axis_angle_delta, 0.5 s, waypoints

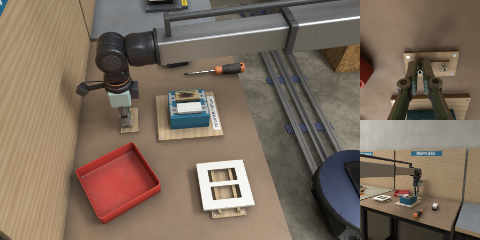R 1037 9 37, 0 0 -100, 0 -100 0, 7. Base. Camera 944 572 700, -7 -63 -77, -99 11 0

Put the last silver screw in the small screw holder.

position: 0.0 0.0 -0.4; gripper: 0.0
base: 0.0 0.0 0.0
